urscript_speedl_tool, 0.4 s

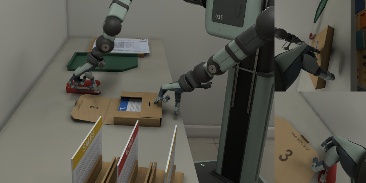R -196 522 1269, 7 100 0, -100 7 6, 30, tips 13 10 91, 13 69 92, 5 37 62, -8 34 55. L 116 540 1168, -29 95 -9, 75 16 -64, 57, tips 13 10 103, 13 -83 105, 5 -37 63, -8 -33 55. Base. Camera 579, 1 38 92, 100 -3 0

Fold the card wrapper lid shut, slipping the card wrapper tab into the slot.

speedl(in_tool([-0.026, 0.008, -0.011, 0.02, -0.01, 0.00]), a=5) # right
rq_move(161) # right
set_thumb([0.000, 0.000, 0.000]) # right
set_index([0.000, 0.000, 0.000]) # right
set_middle([0.000, 0.000, 0.000]) # right
set_ring([0.000, 0.000, 0.000]) # right
speedl(in_tool([0.000, 0.000, 0.000, 0.00, 0.00, 0.00]), a=5) # left
rq_move(86) # left
set_thumb([0.000, 0.000, 0.000]) # left
set_index([0.000, 0.000, 0.000]) # left
set_middle([0.000, 0.000, 0.000]) # left
set_ring([0.000, 0.000, 0.000]) # left
set_base([0.000, 0.000, 0.000])
